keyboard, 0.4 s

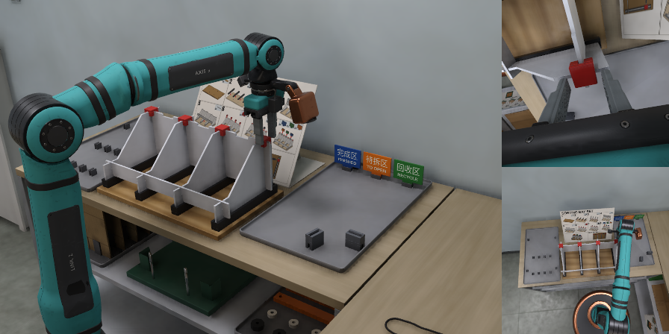R 7 628 1456, 0 100 0, 62 0 78, 43. Base. Camera 827, -2 44 90, 100 5 0

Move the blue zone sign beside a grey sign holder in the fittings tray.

> d25 r23 w18 x22
